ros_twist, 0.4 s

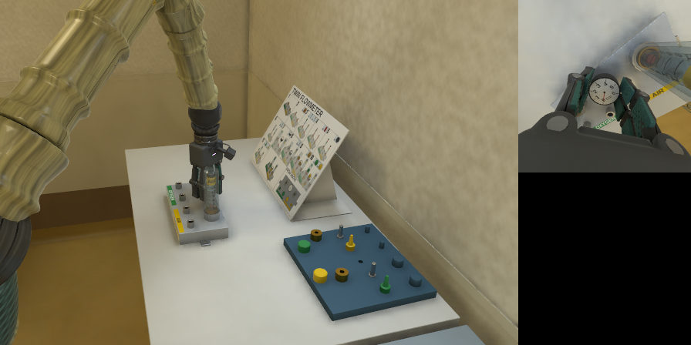R 756 22 79, 0 0 -100, -100 0 0, 46. Base. Camera -102 -822 743, 71 54 -45, 62 -78 3

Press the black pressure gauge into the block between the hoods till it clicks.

twist: {linear: {x: 0.000, y: -0.001, z: -0.038}, angular: {x: 0.00, y: 0.00, z: 0.00}}
gripper: {position: 0.038}
cmd_vel: {linear: {x: 0.000, y: 0.000}, angular: {z: 0.000}}
